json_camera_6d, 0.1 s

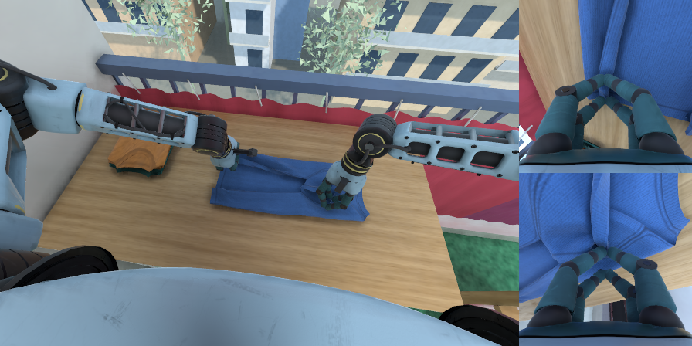R 190 74 562, -14 65 74, 80 52 -30, 0, tips 19 -5 132, 19 10 132, -19 5 132, -19 -5 132. L -89 -44 643, 6 14 99, -13 98 -13, 0, tips 19 3 130, 19 -6 131, -19 -7 133, -19 8 132. Base. Head 8 60. Camera 562, 0 -50 -87
{"right": {"position": [0.190, 0.074, 0.562], "rotation": [0.580, -0.553, 0.599, 0.802, 0.516, -0.301], "gripper": 0.000, "thumb": [0.019, -0.005, 0.132], "index": [0.019, 0.010, 0.132], "middle": [-0.019, 0.005, 0.132], "ring": [-0.019, -0.005, 0.132]}, "left": {"position": [-0.089, -0.044, 0.643], "rotation": [0.990, 0.118, -0.072, -0.127, 0.983, -0.130], "gripper": 0.000, "thumb": [0.019, 0.003, 0.130], "index": [0.019, -0.006, 0.131], "middle": [-0.019, -0.007, 0.133], "ring": [-0.019, 0.008, 0.132]}, "base": [0.000, 0.000, 0.000], "head": [0.141, 1.048]}

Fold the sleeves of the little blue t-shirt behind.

{"right": {"position": [0.190, 0.076, 0.561], "rotation": [0.572, -0.557, 0.602, 0.808, 0.509, -0.297], "gripper": 0.000, "thumb": [0.019, 0.011, 0.124], "index": [0.019, -0.012, 0.121], "middle": [-0.019, -0.016, 0.120], "ring": [-0.019, 0.015, 0.121]}, "left": {"position": [-0.090, -0.044, 0.644], "rotation": [0.990, 0.118, -0.072, -0.127, 0.983, -0.130], "gripper": 0.000, "thumb": [0.019, -0.022, 0.114], "index": [0.019, 0.030, 0.103], "middle": [-0.019, 0.032, 0.102], "ring": [-0.019, -0.029, 0.103]}, "base": [0.000, 0.000, 0.000], "head": [0.141, 1.048]}
